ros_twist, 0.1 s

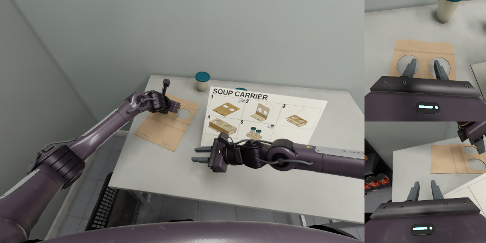R 398 -71 929, 29 76 -57, 93 -36 0, 30. L 690 16 894, 59 -32 -74, -47 -88 0, 47. Base. Camera 130 -5 1509, 59 -2 -80, -4 -100 0

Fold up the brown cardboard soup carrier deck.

right_twist: {linear: {x: 0.000, y: 0.000, z: 0.000}, angular: {x: 0.00, y: 0.00, z: 0.00}}
right_gripper: {position: 0.030}
left_twist: {linear: {x: 0.006, y: -0.005, z: -0.088}, angular: {x: 0.00, y: -0.04, z: 0.00}}
left_gripper: {position: 0.047}
cmd_vel: {linear: {x: 0.000, y: 0.000}, angular: {z: 0.00}}
